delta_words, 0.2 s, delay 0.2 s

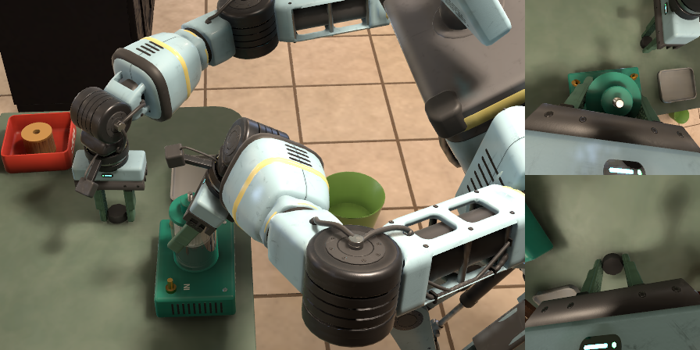R -249 973 979, 0 100 -1, -100 0 2, 35. L -118 875 853, -51 85 15, 28 0 96, 68. Base. Camera 1786, 0 67 74, 100 0 0

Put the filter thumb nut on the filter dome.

R right 2 up 32 near 2 tipaway 0 close 8 L right 3 up 5 near 1 tipaway 0 open 20 B500500500
